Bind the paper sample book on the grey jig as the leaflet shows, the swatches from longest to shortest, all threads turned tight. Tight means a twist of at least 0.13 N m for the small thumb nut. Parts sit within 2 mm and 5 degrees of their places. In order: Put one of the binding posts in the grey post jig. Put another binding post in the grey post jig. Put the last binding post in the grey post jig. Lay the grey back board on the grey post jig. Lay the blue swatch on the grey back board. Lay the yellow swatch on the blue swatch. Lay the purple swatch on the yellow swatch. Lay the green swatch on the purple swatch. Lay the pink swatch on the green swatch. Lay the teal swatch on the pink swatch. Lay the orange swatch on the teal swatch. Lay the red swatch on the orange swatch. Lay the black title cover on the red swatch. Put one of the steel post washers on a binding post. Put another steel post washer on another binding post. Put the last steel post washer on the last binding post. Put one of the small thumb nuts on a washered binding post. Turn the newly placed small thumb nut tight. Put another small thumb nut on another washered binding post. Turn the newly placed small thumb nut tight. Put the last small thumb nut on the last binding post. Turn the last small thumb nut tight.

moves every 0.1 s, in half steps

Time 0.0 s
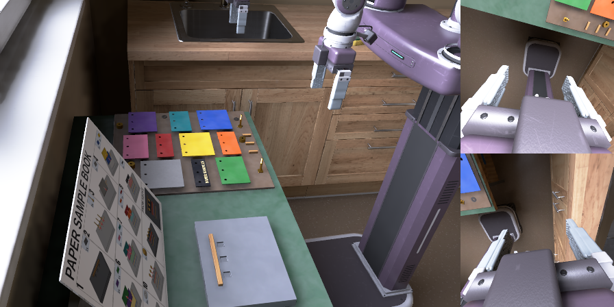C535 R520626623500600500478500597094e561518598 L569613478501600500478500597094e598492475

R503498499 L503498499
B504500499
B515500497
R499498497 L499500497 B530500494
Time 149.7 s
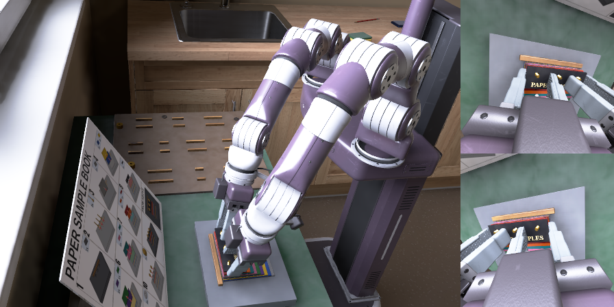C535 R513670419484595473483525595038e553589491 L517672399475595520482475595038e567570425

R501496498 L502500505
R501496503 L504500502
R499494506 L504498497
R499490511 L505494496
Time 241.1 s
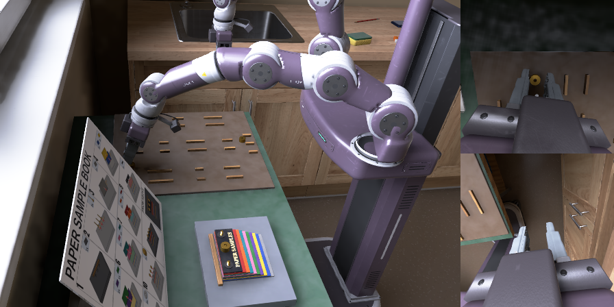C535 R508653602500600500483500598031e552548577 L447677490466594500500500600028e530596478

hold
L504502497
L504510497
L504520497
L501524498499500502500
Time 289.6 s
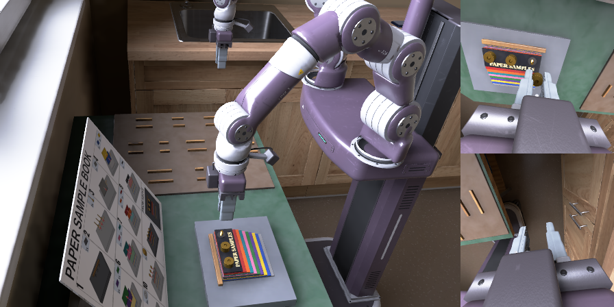C535 R508653602500600500483500598031e552548578 L513660421501600501484499599018e561558443

L496508487
hold
hold
hold
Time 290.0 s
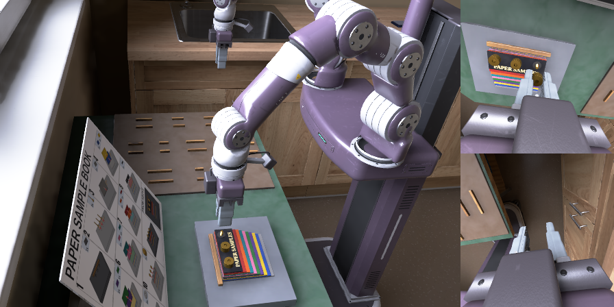C535 R508653602500600500483500598031e552548578 L512661420500600500483500598018e560559442

L502508501
L502518501499500502500
L504528500
L504532500
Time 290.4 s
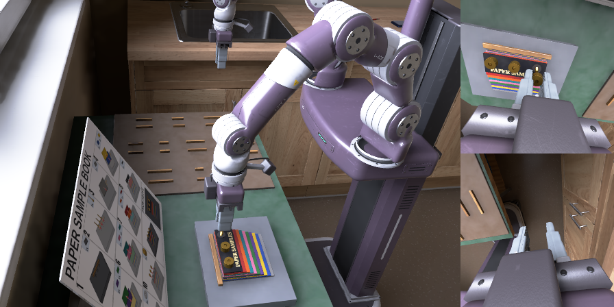C535 R508653602500600500483500598031e552548578 L512666420500600500483500599018e559560442

L503524499
L498514499
L498508499
L498506499
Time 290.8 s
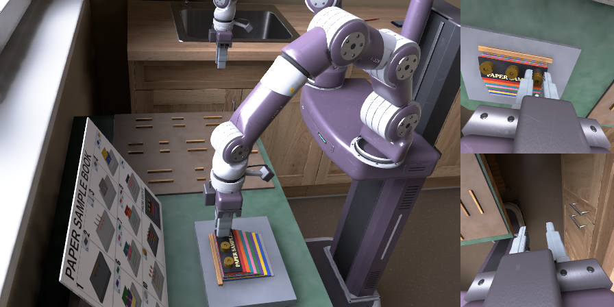C535 R508653602500600500483500598031e552548578 L512669420500600500483500598018e557563441

L500506500
L503508499
L503508499
L502504501
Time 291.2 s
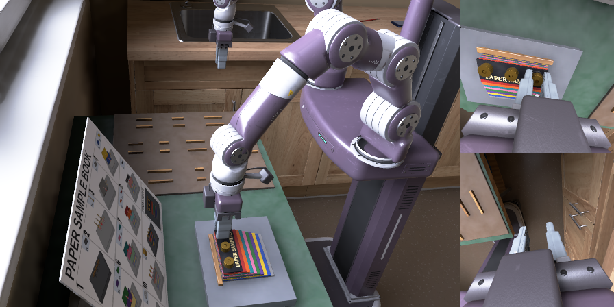C535 R508653602500600500483500598031e552548578 L512671419500600500483500598018e556564441

L502504501
hold
hold
L502504501500548500500
L502504501500598500500
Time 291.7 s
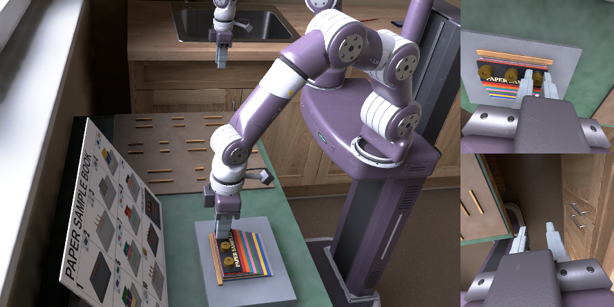C535 R508653602500600500483500598031e552548578 L512671419500600500496500600018e556564441

L502504501500618500500
L502504501500620500500
L502504501500620500500
L503504499499620502500
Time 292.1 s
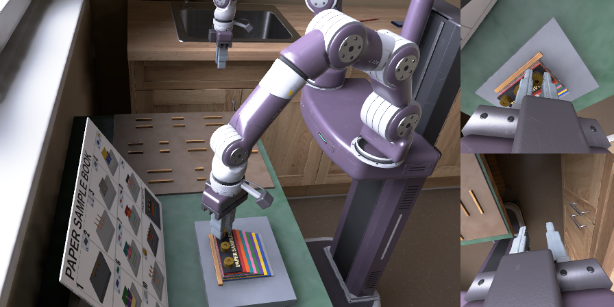C535 R508653602500600500483500598031e552548578 L512671420500600500574500567018e556564441

L503504499499620502500
L502504501497618501500
L502504501498620499500
L502504501498620499500
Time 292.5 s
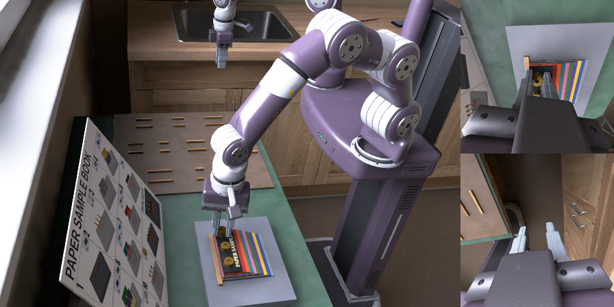C535 R508653602500600500483500598031e552548578 L512671420500600500599500485018e556564441

L503504499500620500500
L501504498499614502500
L500504500499572502500
L502504501500526500500
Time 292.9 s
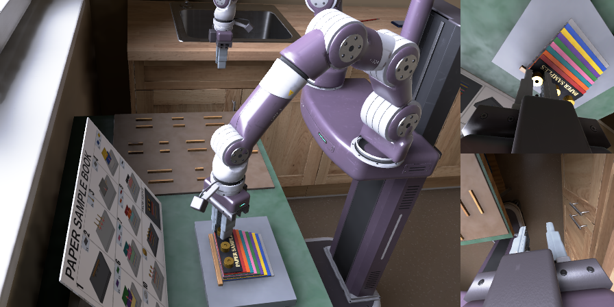C535 R508653602500600500483500598031e552548578 L512671420500600500563500423018e556564441

hold
hold
L502504501502502501510
L502504501502502501508
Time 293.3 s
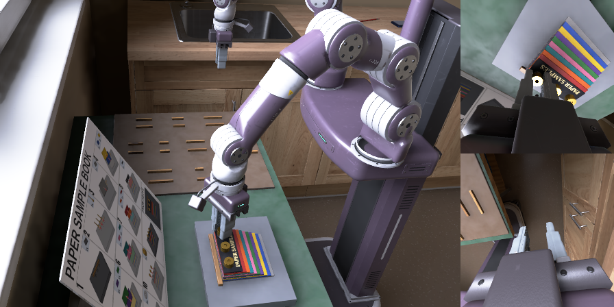C535 R508653602500600500483500598031e552548578 L512671420500600500561500421020e556564441

hold
hold
L503498499499490502500
L503498499499450502500
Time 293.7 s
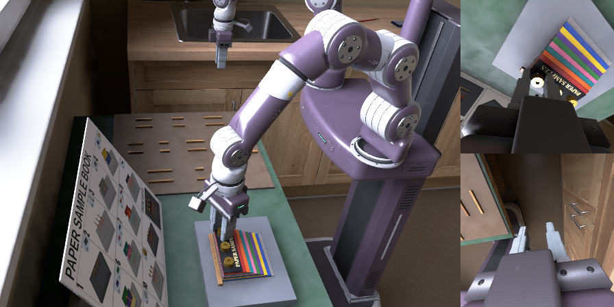C535 R508653602500600500483500598031e552548578 L512672420500600500563500423026e556564441

L503496499500406500500
L500496500502384501500
L500496500502380501500
L503496499502378501500
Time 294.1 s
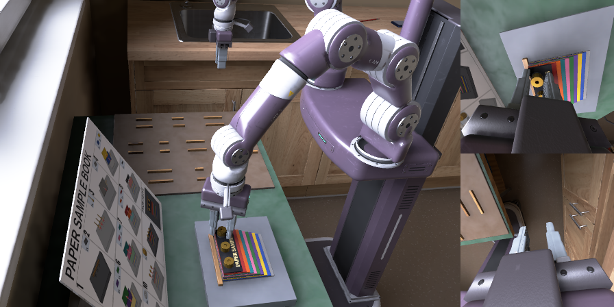C535 R508653602500600500483500598031e552548578 L512671420499600500599501490026e556564441

L503496499500380500500
L502498501501380498500
L500498500502380501500
L503500499502380501500
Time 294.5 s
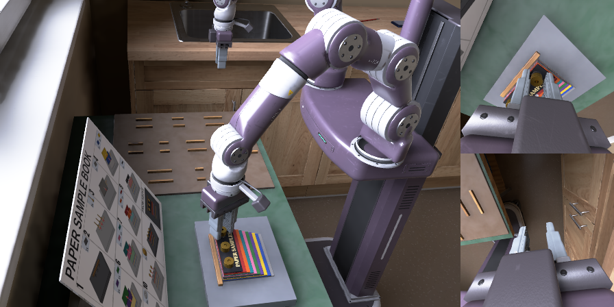C535 R508653602500600500483500598031e552548578 L512671420500600500570501571026e556564441

L503500499502380501500
L502498501502380501500
L502498501502380501500
L502498501502380501500
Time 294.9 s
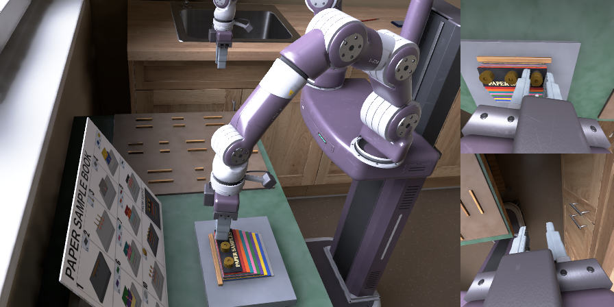C535 R508653602500600500483500598031e552548578 L512671420499600500488500599026e556564441

L503500499502380501500
L503498499502380501500
L503498499502380501500
L500498500502380501500
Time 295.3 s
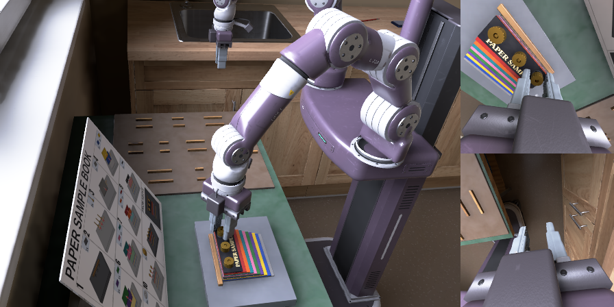C535 R508653602500600500483500598031e552548578 L512671420499600500415500553026e556563441

L500500500502380501500
L502500501502380501500
L503498499502380501500
L503498499502380501500
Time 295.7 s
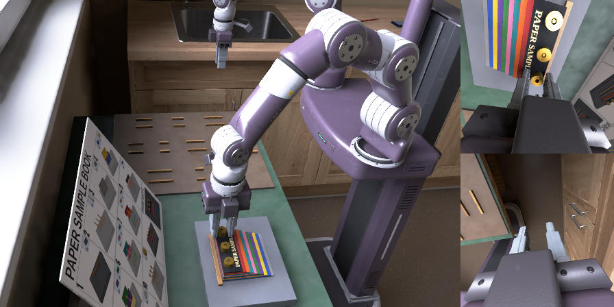C535 R508653602500600500483500598031e552548578 L512671420499600500406500466026e556564441

L502498501502380501500
L502498501500380500500
L500498500500388500474
L501498498500430500500
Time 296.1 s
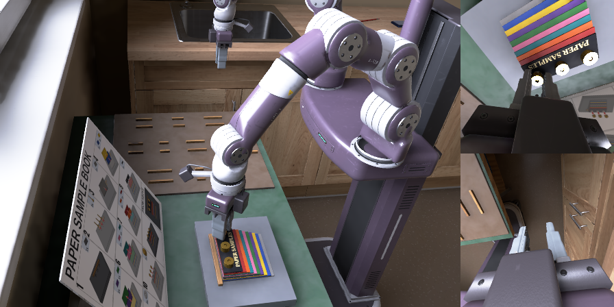C535 R508653602500600500483500598031e552548578 L512671420500600500465500406019e556564441

L503498499500474500500
hold
L502500501500508500500
L502500501500552500500
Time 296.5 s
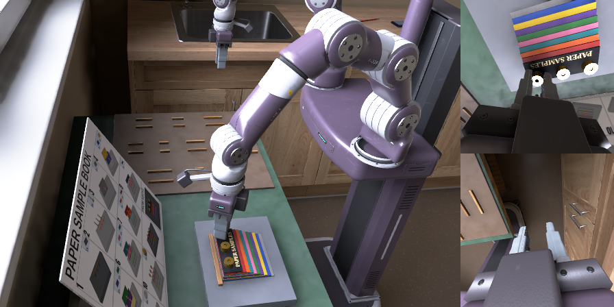C535 R508653602500600500483500598031e552548578 L512671420500600500474500403019e556564441

L502500501500596500500
L503500499500616500500
L503500499500620500500
L503500499500620500500
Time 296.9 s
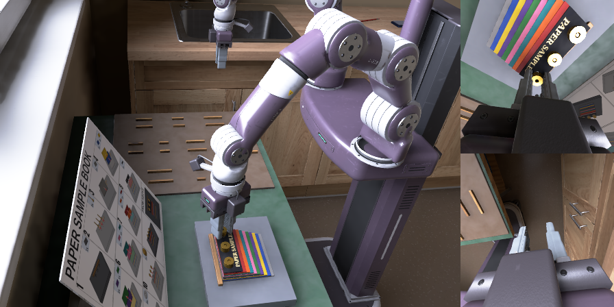C535 R508653602500600500483500598031e552548578 L512671420500600500413500450019e556564440

L500500500498620499500
L500500500498620499500
L500500500499620502500
L500500500499620502500
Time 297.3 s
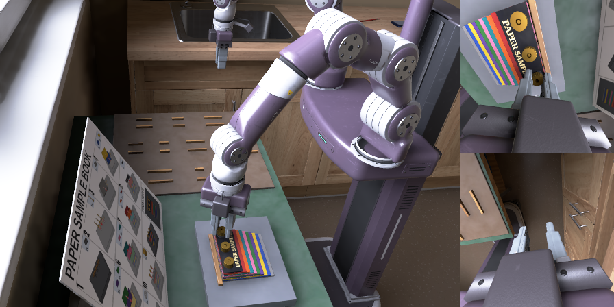C535 R508653602500600500483500598031e552548578 L512671420500600500407500537019e556564441

L500500500500620500500
L500500500500620500500
L500500500500620500500
L500500500499620502500
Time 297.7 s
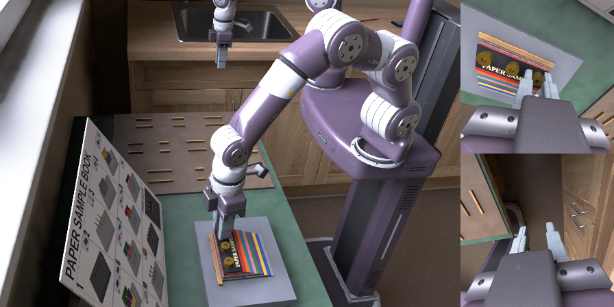C535 R508653602500600500483500598031e552548578 L512671419500600500471500596019e556564440

L500500500499620502500
L500500500499620502500
L500500500500620500500
L500500500498620499500
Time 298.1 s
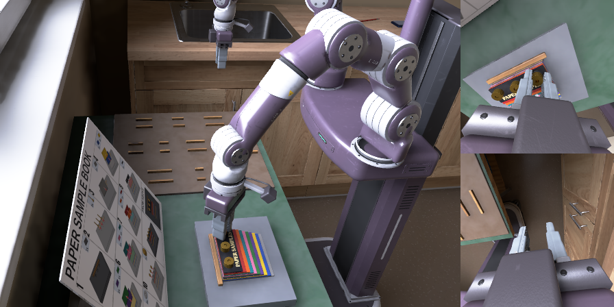C535 R508653602500600500483500598031e552548578 L512671419500600500556500583019e556564440

L502500501499620502500
L502500501499620502500
L502500501500620500500
L502500501498620499500
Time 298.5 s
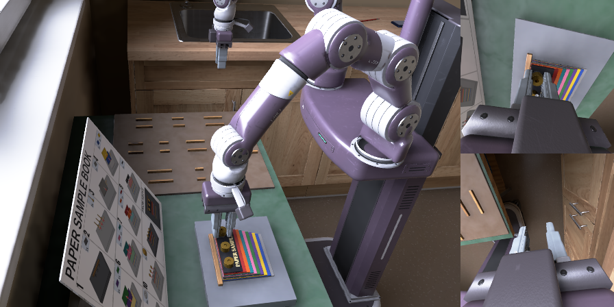C535 R508653602500600500483500598031e552548578 L512671419500600500600500508019e556564440

L502500501499620502500
L502500501500620500500
L502500501500612500500
L502500501500570500500
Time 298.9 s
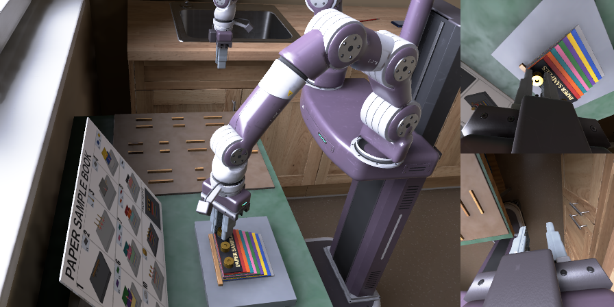C535 R508653602500600500483500598031e552548578 L512671419500600500570500428019e556564440

hold
L502500501500504500500
hold
L502500501502500501510
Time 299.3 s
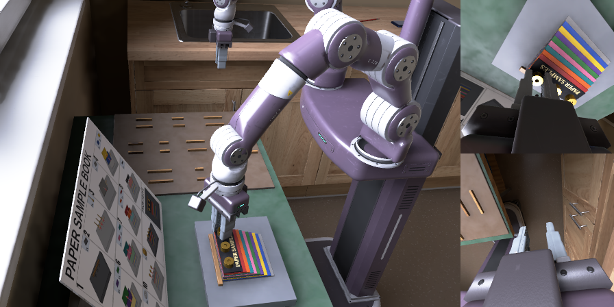C535 R508653602500600500483500598031e552548578 L512671419500600500561500421019e556564441

L502500501502500501507
hold
hold
L500498500499492502500
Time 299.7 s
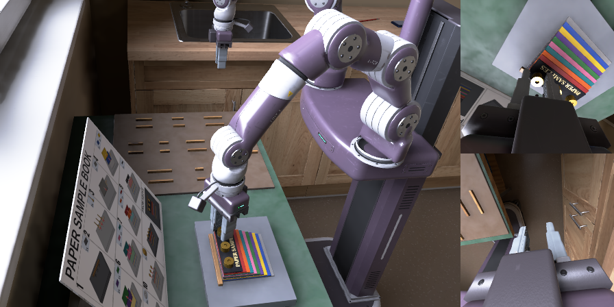C535 R508653602500600500483500598031e552548578 L512671420500600500561500421026e556564440

L501498498499450502500
L503498499500406500500
L503498499502384501500
L500498500502380501500
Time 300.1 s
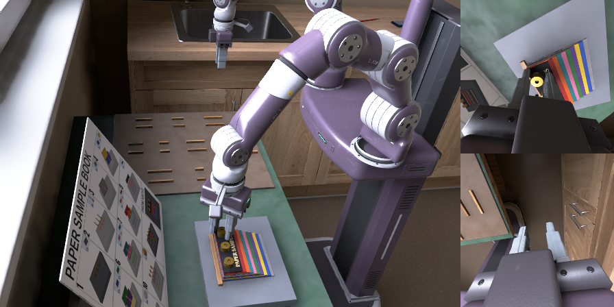C535 R508653602500600500483500598031e552548578 L512671420499600500595501468026e556564440

L500498500502380501500
L502498501500380500500
L503498499500380500500
L503498499502378501500
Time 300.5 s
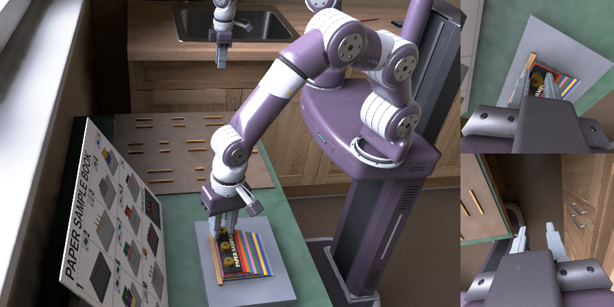C535 R508653602500600500483500598031e552548578 L512671420500600499584501554026e556563441

L503500499502380501500
L503500499502380501500
L502498501502380501500
L502498501502380501500
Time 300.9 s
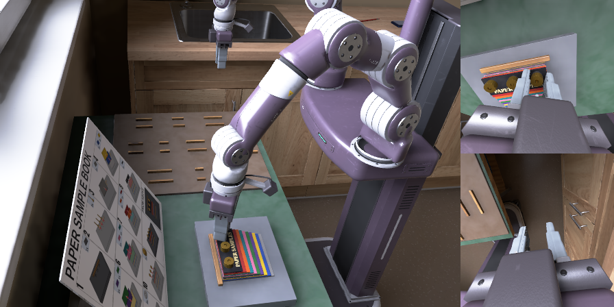C535 R508653602500600500483500598031e552548578 L512671419499600500510500599026e556563440

L500498500502380501500
L501498498502380501500
L503498499502380501500
L502500501502380501500
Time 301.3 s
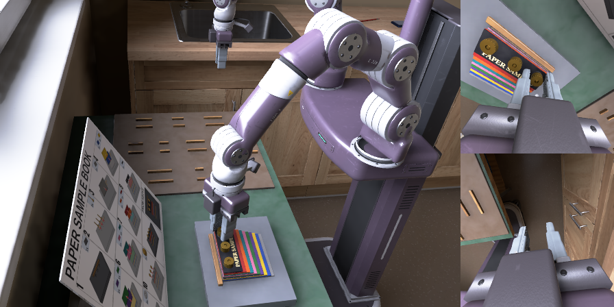C535 R508653602500600500483500598031e552548578 L512671419500600500429500571026e556564440

L502500501502378501500
L503498499502382501500
L503498499502382501500
L502498501502380501500
